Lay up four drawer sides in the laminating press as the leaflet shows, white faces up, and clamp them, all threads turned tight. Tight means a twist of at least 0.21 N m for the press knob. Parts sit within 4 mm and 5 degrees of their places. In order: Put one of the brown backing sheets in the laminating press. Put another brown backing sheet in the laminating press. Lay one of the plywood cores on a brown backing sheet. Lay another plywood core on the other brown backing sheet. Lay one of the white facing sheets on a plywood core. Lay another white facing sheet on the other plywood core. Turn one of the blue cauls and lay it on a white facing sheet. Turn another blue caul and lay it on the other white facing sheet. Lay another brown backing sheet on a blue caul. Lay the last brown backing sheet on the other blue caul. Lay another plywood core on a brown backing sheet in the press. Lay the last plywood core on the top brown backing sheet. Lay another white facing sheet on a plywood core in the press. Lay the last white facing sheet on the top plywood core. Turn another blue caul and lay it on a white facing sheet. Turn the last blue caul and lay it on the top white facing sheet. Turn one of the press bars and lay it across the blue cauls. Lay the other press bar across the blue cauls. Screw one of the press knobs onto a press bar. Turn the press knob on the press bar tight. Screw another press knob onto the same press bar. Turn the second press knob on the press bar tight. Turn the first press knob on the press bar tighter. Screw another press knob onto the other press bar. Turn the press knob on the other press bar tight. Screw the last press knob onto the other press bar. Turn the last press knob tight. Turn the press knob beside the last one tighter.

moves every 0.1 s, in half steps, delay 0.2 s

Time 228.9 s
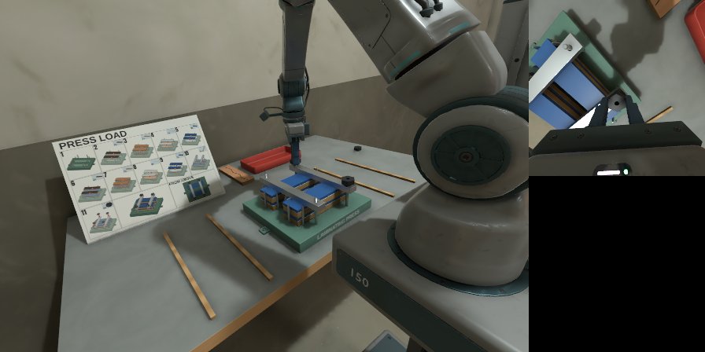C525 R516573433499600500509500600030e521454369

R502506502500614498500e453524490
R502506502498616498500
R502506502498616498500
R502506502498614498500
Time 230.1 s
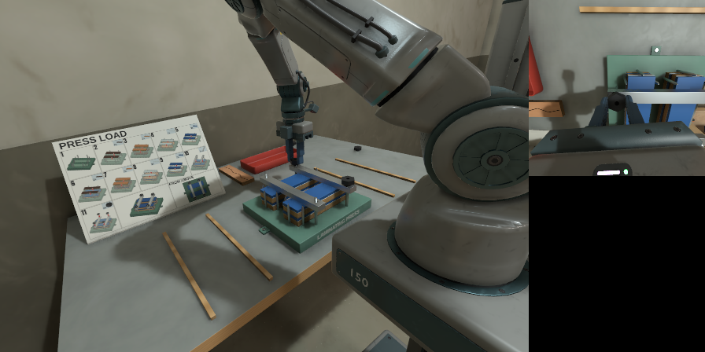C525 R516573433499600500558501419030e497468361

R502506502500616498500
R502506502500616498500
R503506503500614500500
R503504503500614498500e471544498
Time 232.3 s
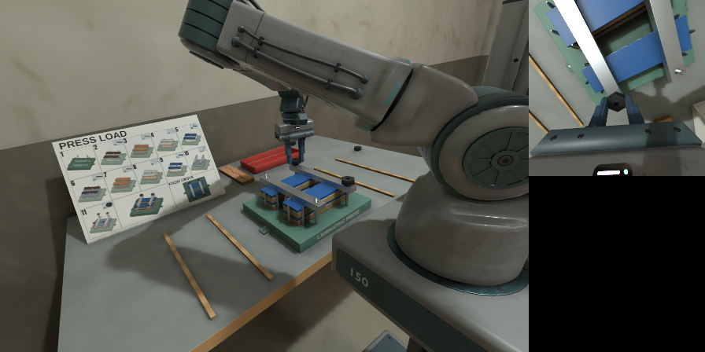C525 R516573433500600500404500473042e483485357

R502504502500428500500
R502502502500398500500
R500502500500388500500e522470508
R500500500500388500500
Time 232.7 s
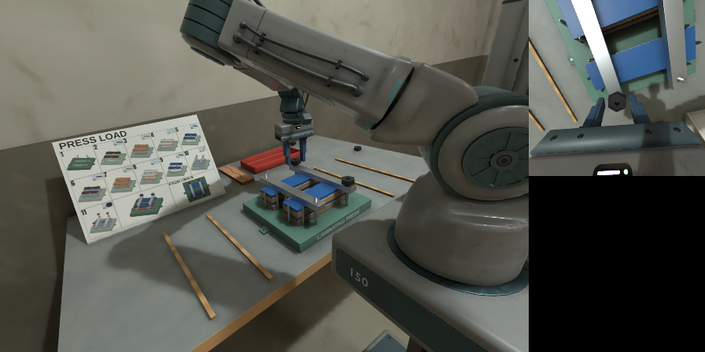C525 R516573433500600500412500452043e484483358

R500500500500388500500
R500498500500388500500
R500500500500386500500e528468508
R500500500500386500500
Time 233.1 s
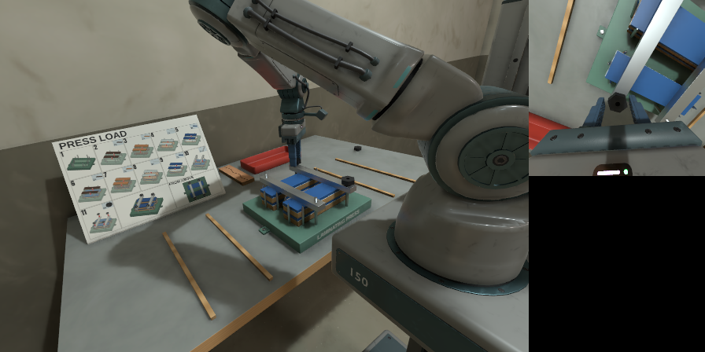C525 R516574433500600500473500404043e489476359

R500500500500388500500
R500498500500388500500
R500500500498388500500
R500500498498386500500e535474511
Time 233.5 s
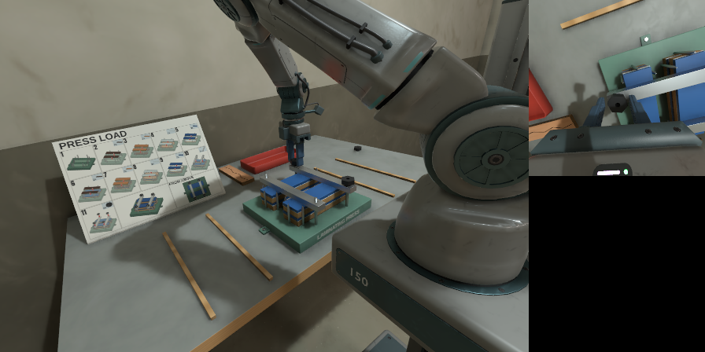C525 R516574433500600500551500414043e496469361

R500500498500386500500
R500500498500388502500
R500500500500388502500
R502500502500388500500
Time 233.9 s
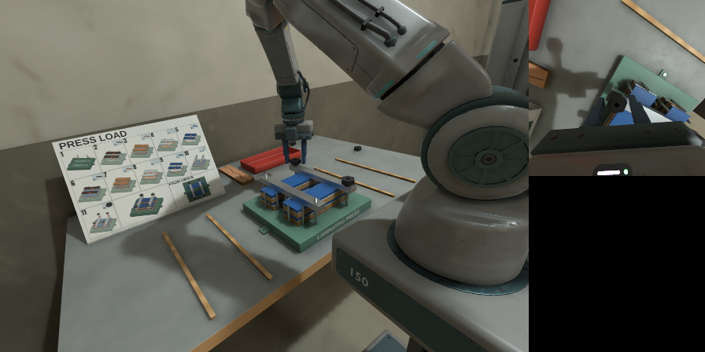C525 R516574433500600500597500477043e504463363

R500498500500388500500
R500498498500388500500
R500500500500388500500e533486511
R500500500500388500500
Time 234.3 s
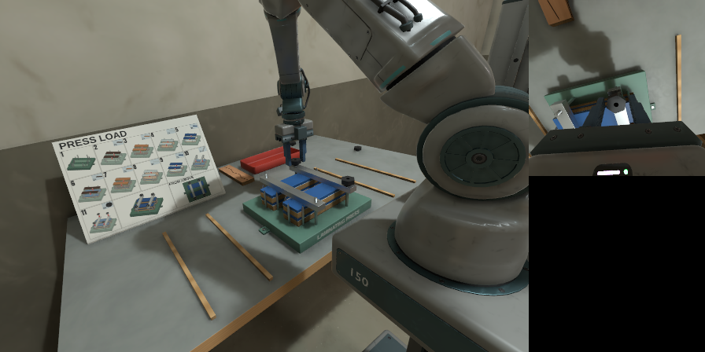C525 R516574433500600500584500554043e513458366

R500500500500386500500
R500500500500386502500
R500500500498388502500
R500500498500388500500
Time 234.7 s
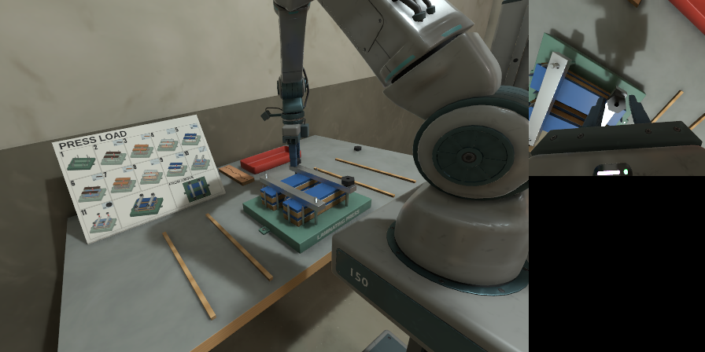C525 R516574433500600500519500598043e520455369

R500500500500388500500
R500500498500416500500
R500498500500460500500
R500500500500490500500
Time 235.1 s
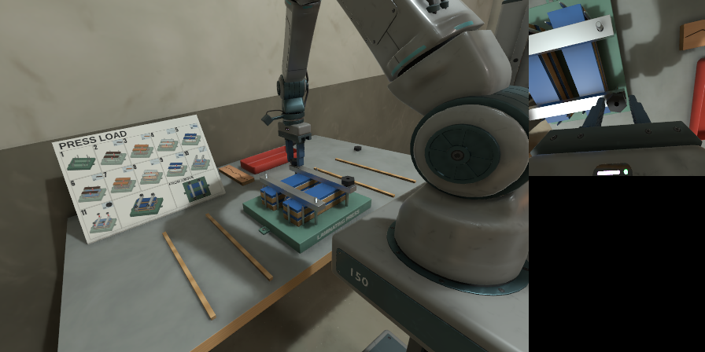C525 R516574433500600500442500582043e528453372

R500500500
R500500500500500502473
hold
R500500498500500500500
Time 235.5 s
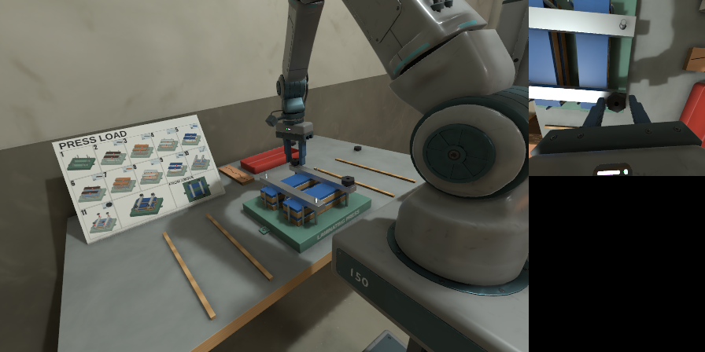C525 R516574433500600500428500570043e530453373

hold
hold
R500500500500530500500
R500500500500572500500
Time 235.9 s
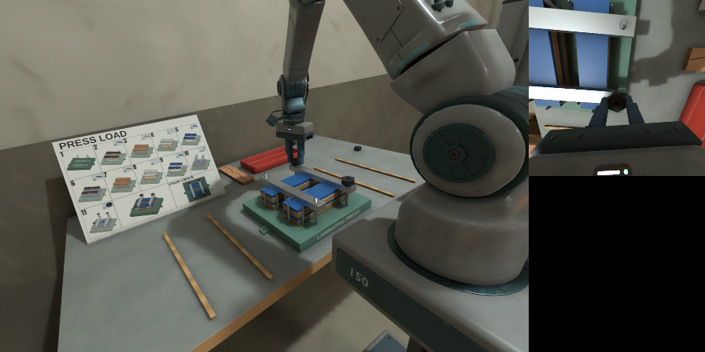C525 R516574433500600500428500570030e530453373

R500500500500604498500e458508486
R500500500500614498500
R500500500500614498500
R500500500500614498500
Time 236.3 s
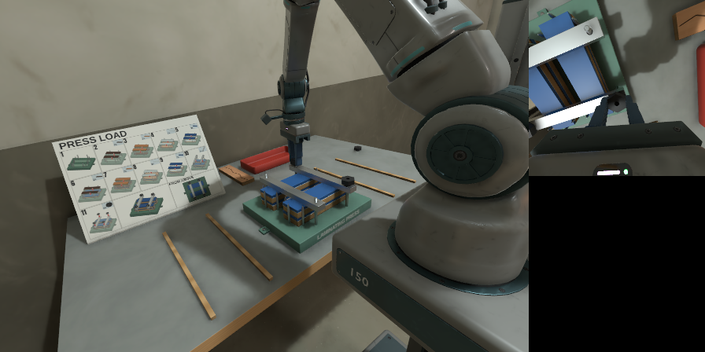C525 R516574433500600500474500597030e526454371

R500500500500614498500
R500498502500614498500
R500498502498614498500
R500498502498614498500e454524485
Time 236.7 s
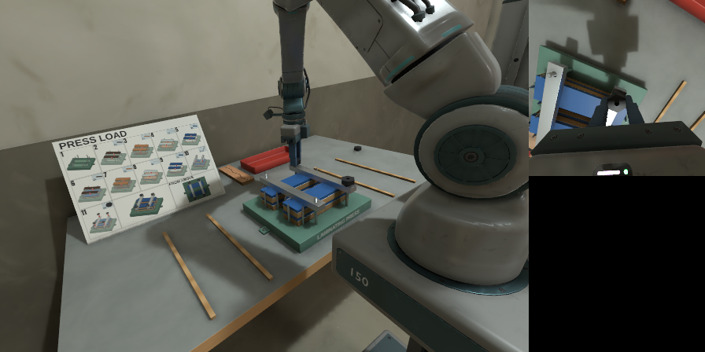C525 R516574433499600500552500585030e518456368

R500498502498614498500
R500498502500614498500
R501498504500614498500
R501498504500614498500
